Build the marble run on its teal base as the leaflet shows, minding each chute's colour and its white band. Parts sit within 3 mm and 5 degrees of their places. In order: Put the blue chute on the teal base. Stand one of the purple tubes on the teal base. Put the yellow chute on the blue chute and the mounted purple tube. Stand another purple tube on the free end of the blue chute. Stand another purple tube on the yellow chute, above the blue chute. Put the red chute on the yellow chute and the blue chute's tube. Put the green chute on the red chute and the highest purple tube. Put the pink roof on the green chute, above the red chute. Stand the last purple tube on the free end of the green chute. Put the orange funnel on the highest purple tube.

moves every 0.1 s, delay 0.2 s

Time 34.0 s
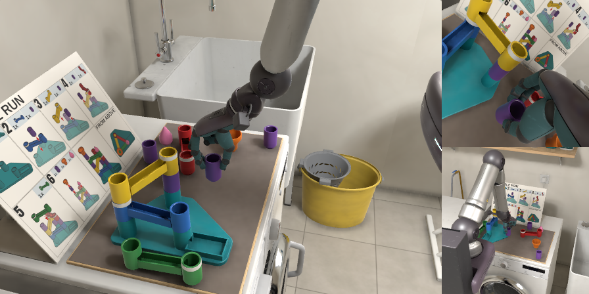C534 R494632429499600501405499530027t515523624i524564625m505566625r490541557l478541552e542497419

R471471444500494499500
R461473447499495500500
R458477452499496500500
R462482460500497500500
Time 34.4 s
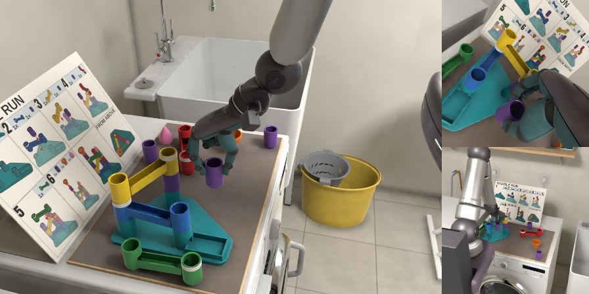C534 R492621410500600501403500523027t515523624i524564626m505566625r490543556l478542551e548487403

R472495471500498500500
R483507482
R493511493
hold
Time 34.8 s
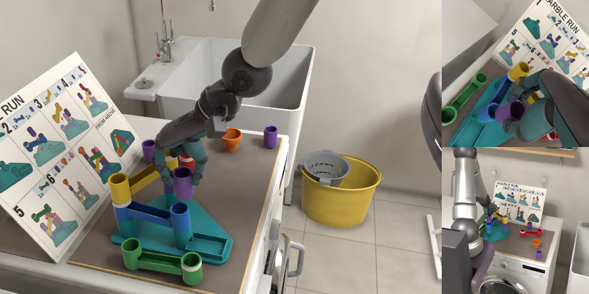C534 R479616396500600501402500520027t515523624i524564626m505566625r490543556l478542551e548486388

hold
hold
hold
R500502501
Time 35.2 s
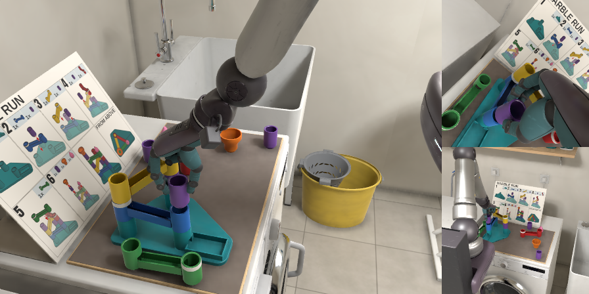C534 R478619395500600500402500520027t515523624i524564626m505566625r490543556l478542551e545489386

R499506501500499501500
R499508501
R500508501
R501508500
R502508500
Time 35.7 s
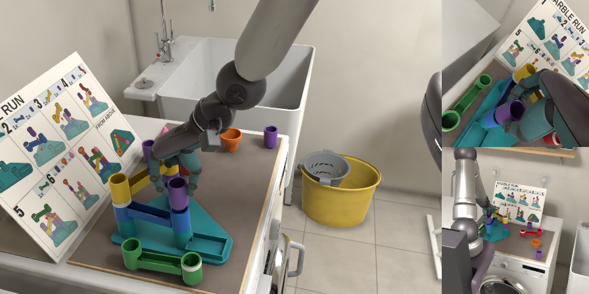C534 R477621395500600500402499519027t515523624i524564626m505566625r490543556l478542551e544491387

R502509500
R503509501
R503510501
hold
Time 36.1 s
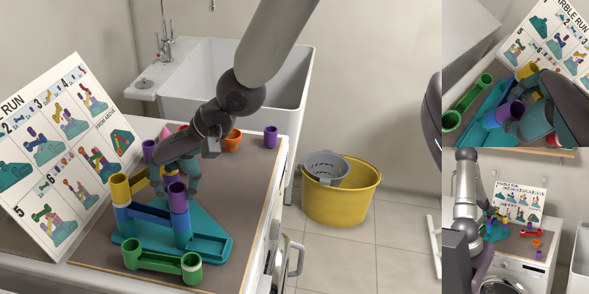C534 R477623395499600501402499519027t515523624i524564625m505566625r490543556l478542551e542492387

R503504501
R502501501
hold
hold
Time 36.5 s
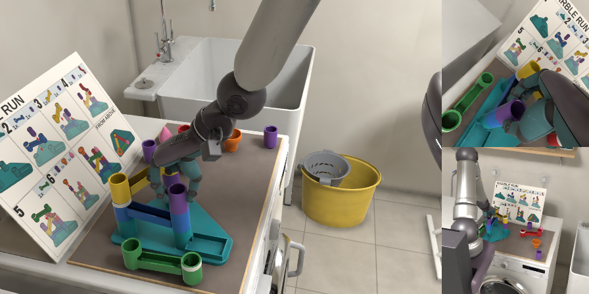C534 R477624395499600500402499519027t515523624i524564625m505566625r490543556l478542551e541493388

R503501501
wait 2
Rt501514497i499493498m500494498
R502500501t500499500i500499500m500499500
Rt500498500i500502500m500502500
R502499501t500496500i500504500m500504500
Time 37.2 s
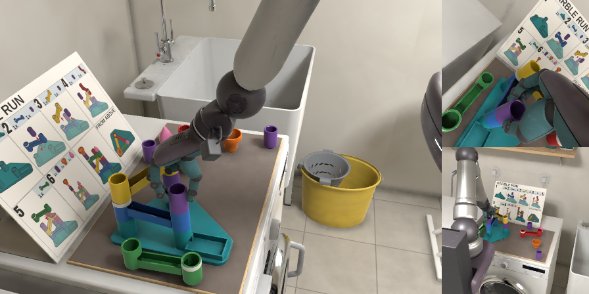C534 R477624395499600500402499519028t515522624i524564625m505567625r490543556l478542551e542492388

Rt500492500i500514500m500511500r500499502l500499501
R502495501t500488500i500518500m500514500r500500504l501497503
R502483501t500494500i499512500m501510500r500499504l501498505
R501467502r500498506
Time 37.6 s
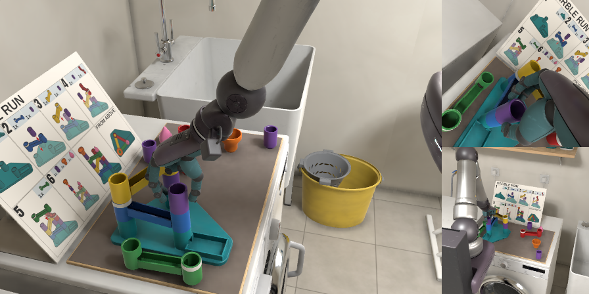C534 R477624395499600500402499519043t515516624i524574626m505575625r490542557l478541551e542492388

R498452511r500498505l500500502
R493446524t500501500r500499504l500500502
R486462544
R480485560r500500502l501500502
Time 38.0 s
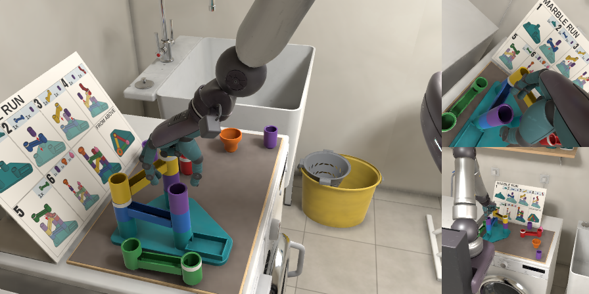C534 R477612397499600501402499519055t515511624i523582626m506582625r490540564l478539556e548486387

R477509570499500499500
R476520572l500500502
R477524572
R478525570l500500501
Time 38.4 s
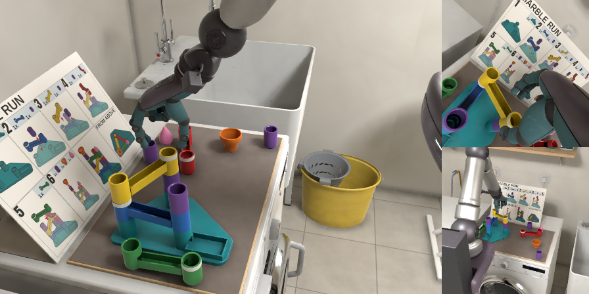C534 R470608417500600500402500519055t515512624i523582626m506582625r490540566l479539558e550484402

R477525570
R477526570
R477526570
R478528568
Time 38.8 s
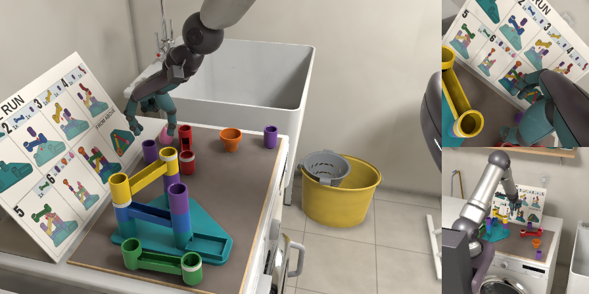C534 R460618444501600500402501519055t515512624i523582626m506582625r490540566l478539559e545500430

R481534557
R486539544
R492539526
R496533513
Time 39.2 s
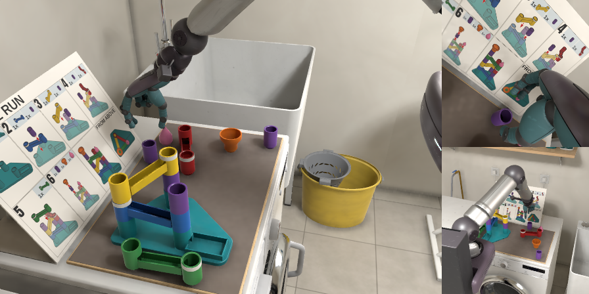C534 R454628464501600499402501519055t515512624i523582626m506582625r490540566l478539559e544513443

R499520504
R500509500
hold
R501499499
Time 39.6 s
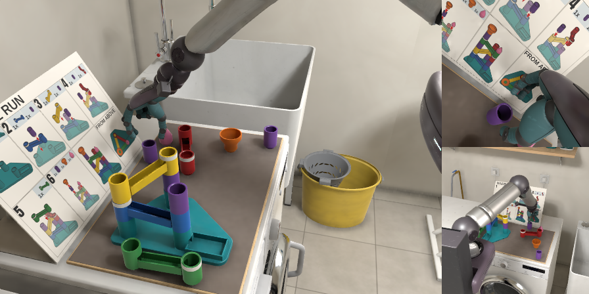C534 R452638469500600499402500519055t515512624i523582626m506582625r490540566l478539559e542526448

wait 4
R500498498
hold
hold
hold
